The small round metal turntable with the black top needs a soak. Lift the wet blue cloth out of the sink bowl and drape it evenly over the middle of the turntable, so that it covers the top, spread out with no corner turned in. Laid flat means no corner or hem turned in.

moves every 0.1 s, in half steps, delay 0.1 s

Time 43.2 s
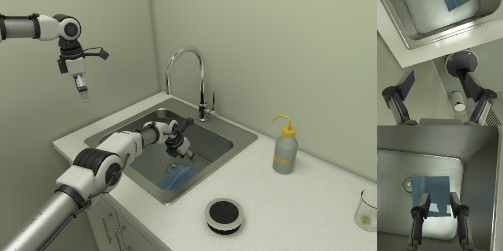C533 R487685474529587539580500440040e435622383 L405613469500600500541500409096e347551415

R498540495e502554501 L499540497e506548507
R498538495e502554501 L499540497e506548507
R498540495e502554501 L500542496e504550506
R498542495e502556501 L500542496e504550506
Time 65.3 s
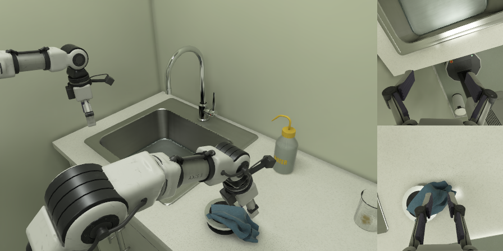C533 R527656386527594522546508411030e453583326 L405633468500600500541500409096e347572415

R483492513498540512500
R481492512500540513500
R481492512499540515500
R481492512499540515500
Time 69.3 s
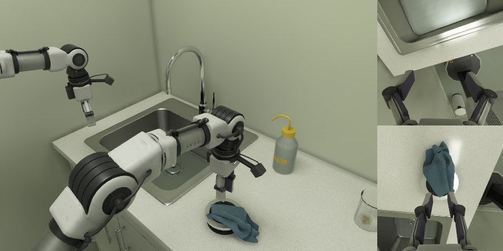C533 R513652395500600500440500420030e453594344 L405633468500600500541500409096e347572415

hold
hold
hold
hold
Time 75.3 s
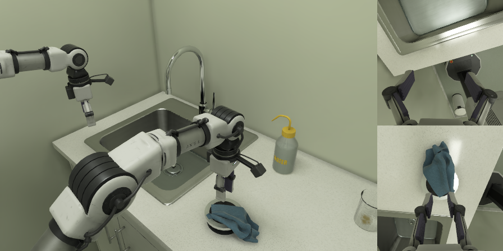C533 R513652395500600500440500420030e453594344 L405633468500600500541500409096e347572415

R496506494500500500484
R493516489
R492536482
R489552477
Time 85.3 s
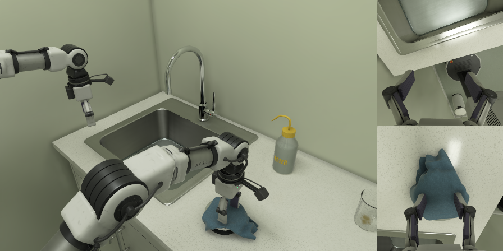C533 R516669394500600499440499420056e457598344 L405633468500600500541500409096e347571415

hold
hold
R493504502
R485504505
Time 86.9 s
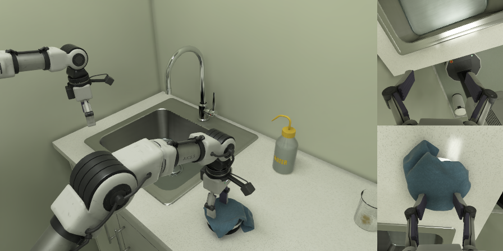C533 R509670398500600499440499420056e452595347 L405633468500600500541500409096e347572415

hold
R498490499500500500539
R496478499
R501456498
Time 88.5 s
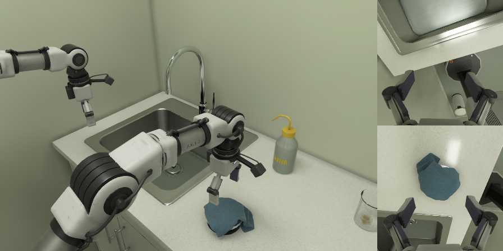C533 R513652396500600499441499419084e453595345 L405633468500600500541500409096e347572415

R494512498500470500500
R494514500500462500500
R494516500500460500500
R496516500502458501500
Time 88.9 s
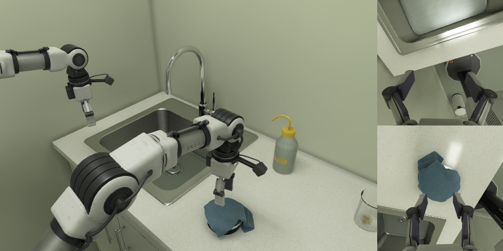C533 R513654396500600498459498409052e453594345 L405633468500600500541500409096e347572415

R494516498502458501500
R494516498500456500500
R494516498501456498500
R494516498501456498500
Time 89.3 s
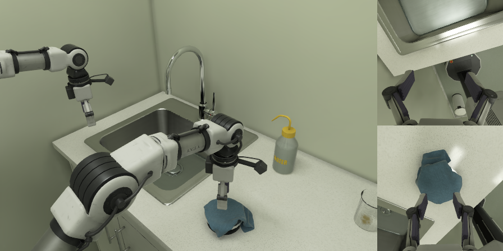C533 R512658396500600499487499401052e453594345 L405633468500600500541500409096e347572415

R496516499502460501500
R496524499502466501500
R496534500500474500500
R496538499500484500500
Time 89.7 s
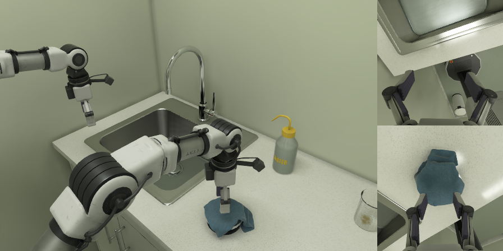C533 R512662396500600500513500401052e453594344 L405633468500600500541500409096e347572415

R496536499
R496528499
R496522499
R498510499
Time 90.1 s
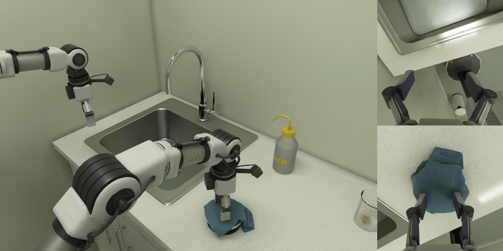C533 R512669396500600500518500402052e454596345 L405633468500600500541500409096e347572415

hold
R498506499
hold
hold
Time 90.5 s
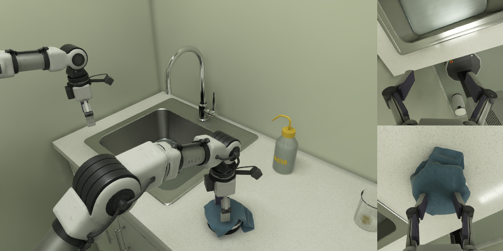C533 R512669396500600500517500402052e454596345 L405633468500600500541500409096e347572415

R494506498
R486504497
R474504495
R464504493
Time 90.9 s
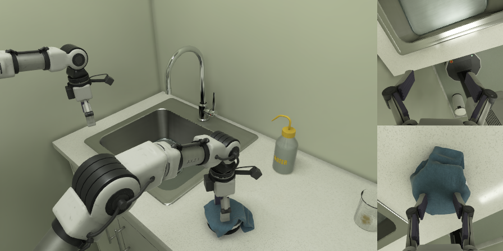C533 R511669396500600500517500402052e453594345 L405633468500600500541500409096e347572415

R462504492
R467504492
R476504495
R486502497
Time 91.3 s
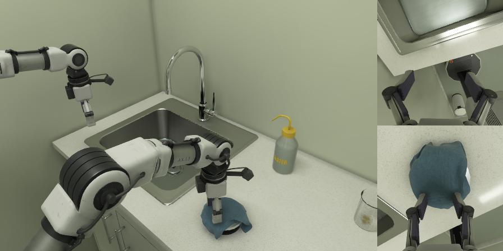C533 R505669395501600500518500402052e449590344 L405633468500600500541500409096e347572415

hold
hold
hold
hold
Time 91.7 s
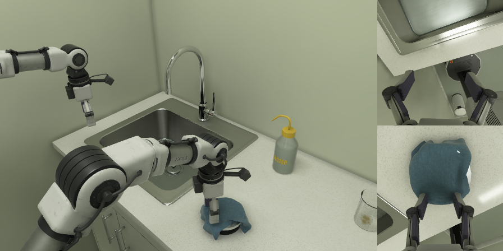C533 R504669395500600500518500402052e449589344 L405633468500600500541500409096e347572415

R496490499500500500490
R497480497500500500490
R501458492500500500490
R507442486500498500500
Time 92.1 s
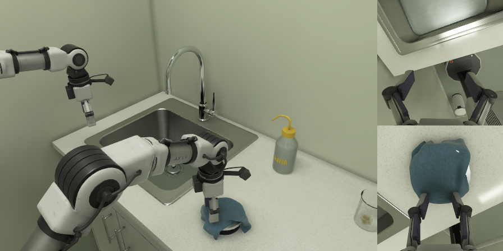C533 R504667394500600500518500402042e448588343 L405633468500600500541500409096e347572415

R520444475500486500503
R531458462500472500500
R539474452500464500500
R543478446500462500500
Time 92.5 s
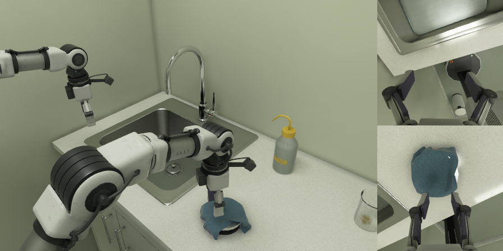C533 R509658389500600500529500404045e451587337 L405633468500600500541500409096e347572415

R546478444500462500500
R546478444500462500500
R541480451500466500500
R535484457498472499500
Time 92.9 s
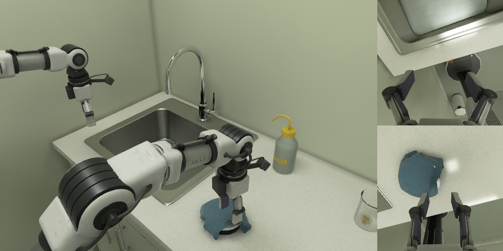C533 R518654379500600501552501415045e456588330 L405633468500600500541500409096e347572415

R524488468498480499500
R514492480498486499500
hold
R500496496
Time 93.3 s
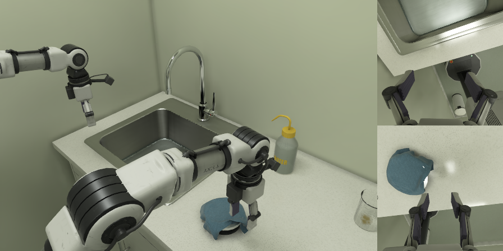C533 R523652373499600500563500422045e459590327 L406633468500600500541500409096e347572415

hold
hold
hold
hold
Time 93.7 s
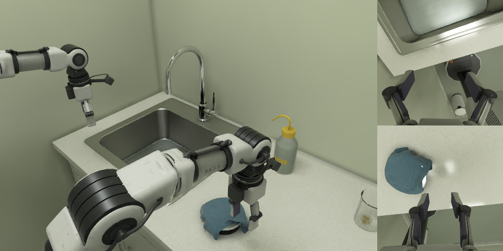C533 R523652373499600500563500423045e459590327 L406633468500600500541500409096e347572415

hold
R496498500
hold
R496498500
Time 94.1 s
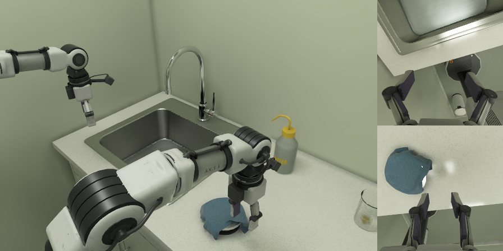C533 R523652373500600500563500423045e459590327 L406633468500600500541500409096e347572415

R496498500
hold
hold
R492500510500502500487
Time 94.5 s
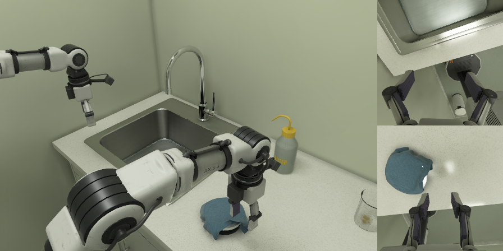C533 R523652373500600500563500423045e458589328 L405633468500600500541500409096e347572415

R485504524500506500500
R473512550501514498500
R463518572501520498500
R454522590501524498500
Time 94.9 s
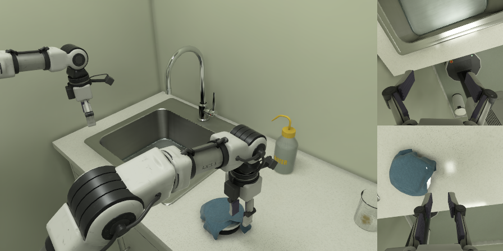C533 R520654380500600500558500419032e456590334 L406633468500600500541500409096e347572415

R452528595502526501500
R460542579502522501500
R471556555502514501500
R487552525
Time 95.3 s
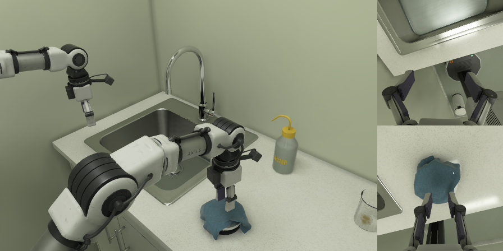C533 R512661396500600499545499411032e453595345 L405633468500600500541500409096e347572415

R493540506502502501500
R498528499
R498520499
R498512499
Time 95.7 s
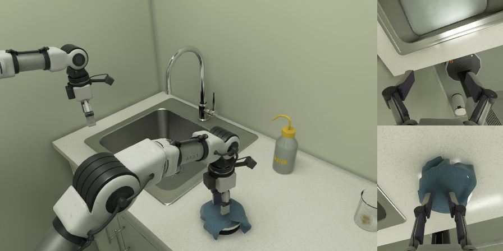C533 R511669398500600500544500410032e453596347 L405633468500600500541500409096e347571415

hold
hold
R499506497
R502504490
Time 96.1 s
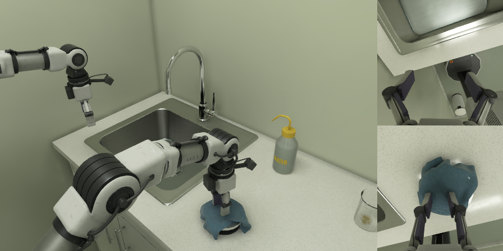C533 R511669398500600500544500410032e454597347 L405633468500600500541500409096e347572415

R505504481
R512504468
R516504461
R516504463
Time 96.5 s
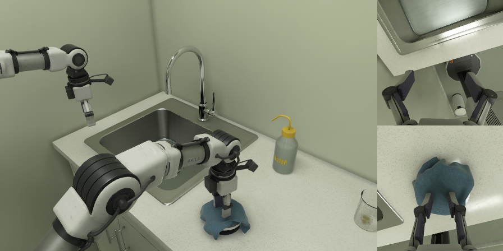C533 R513669395500600501544501410032e455595343 L405633469500600500541500409096e347572415

R511504470
R507504481
hold
hold
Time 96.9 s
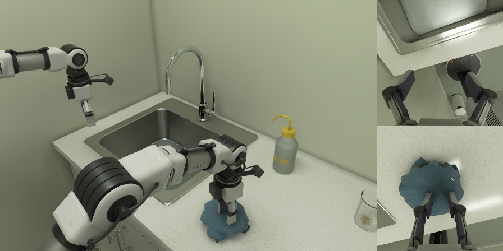C533 R515669391500600501544501410032e456595341 L405633468500600500541500409096e347572415

hold
hold
hold
hold
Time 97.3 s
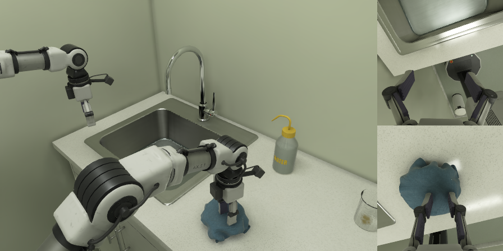C533 R515669390500600501544501410032e456595341 L405633468500600500541500409096e347572415

R495504502
R490504509
R487504519
R485504524
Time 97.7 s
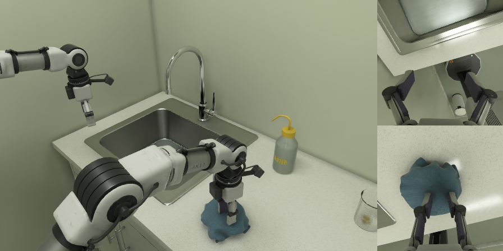C533 R514669391500600500544500410032e455595342 L405633468500600500541500409096e347572415

R485504524500500500500
R487504519
R492504510
R494504504
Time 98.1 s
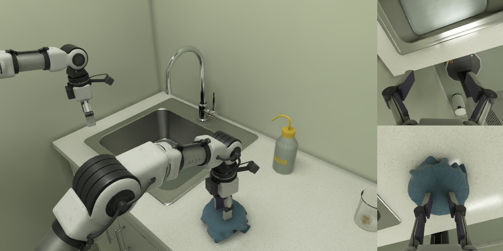C533 R512669396500600500544500410032e454595345 L405633468500600500541500409096e347572415

hold
hold
hold
hold
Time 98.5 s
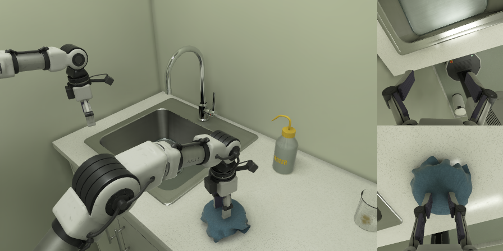C533 R512669396500600500544500410032e454595345 L405633468500600500541500409096e347572415

hold
hold
hold
hold
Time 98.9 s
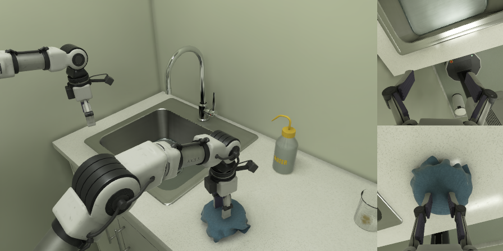C533 R512669396500600500544500410032e454595345 L405633468500600500541500409096e347572415

hold
R498488499500500500540
R496476499500500500540
R494448493500500500540
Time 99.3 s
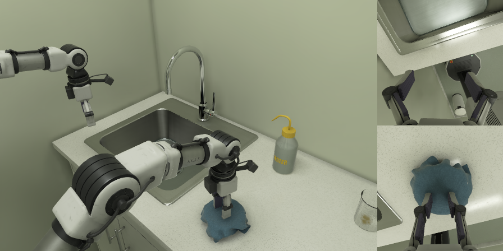C533 R512668396500600500544500410041e453595345 L405633468500600500541500409096e347572415

R485428484500498500540
R469426463500484500522
R451440442500470500500
R438452424500462500500
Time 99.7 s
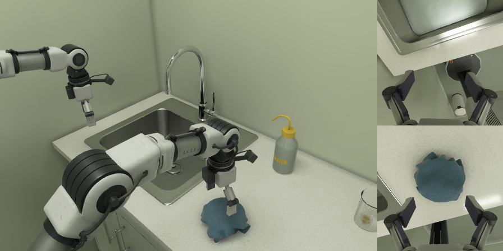C533 R508656392500600500549500413096e448585338 L405633468500600500541500409096e347571415

R433458416500460500500
R434464418499460502500
R440468425499464502500
R454476445497474501500
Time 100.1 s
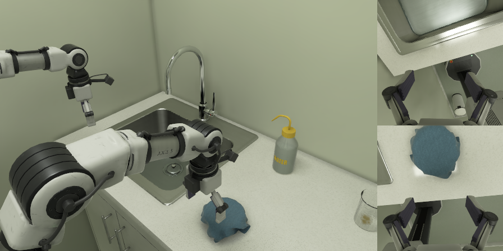C533 R496649376500600501570500429096e439572322 L405633468500600500541500409096e347572415

R469484463497484501500
R483492483497492501500
hold
hold
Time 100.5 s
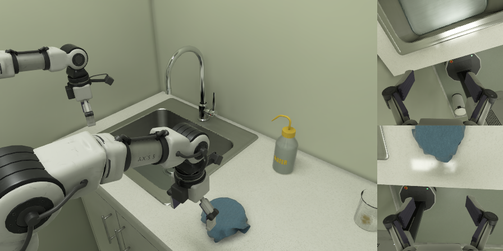C533 R491646370500600500577500436096e436570318 L405633468500600500541500409096e347572415

hold
hold
hold
hold
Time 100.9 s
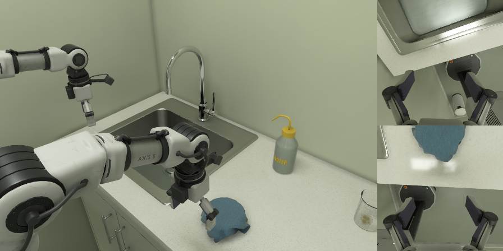C533 R491646370500600500577500436096e436570318 L405633468500600500541500409096e347572415

hold
hold
hold
hold
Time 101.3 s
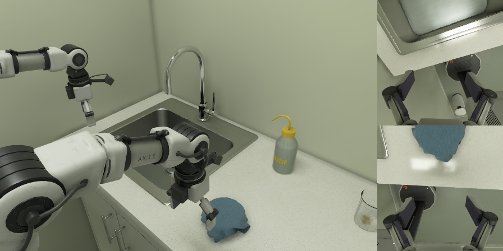C533 R491646370500600500577500436096e436570318 L405633468500600500541500409096e347572415

hold
hold
hold
hold
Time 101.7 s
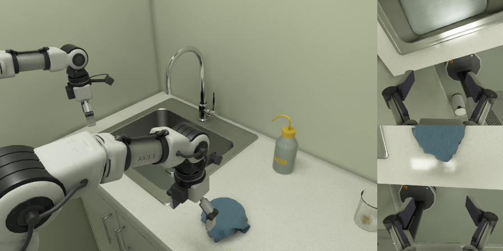C533 R491646370500600500577500436096e436570318 L405633468500600500541500409096e347572415

hold
hold
hold
hold
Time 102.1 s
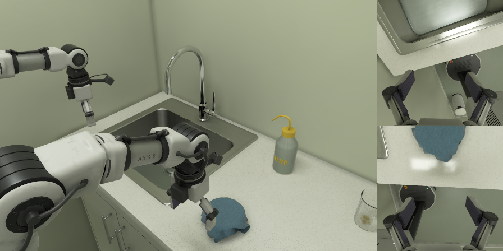C533 R491646370500600500577500436096e436570318 L405633468500600500541500409096e347572415

done
